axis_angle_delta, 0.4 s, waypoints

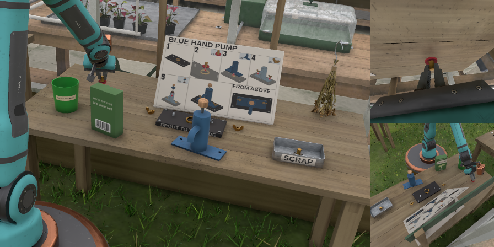R 739 -77 693, 60 8 -79, -14 99 0, 11. Camera -863 -533 1437, 87 7 -49, 12 -99 8

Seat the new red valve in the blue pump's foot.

position: -7.9 -14.9 1.3; rotation: 0.00 -0.01 -1.00 14.2; gripper: 0.0
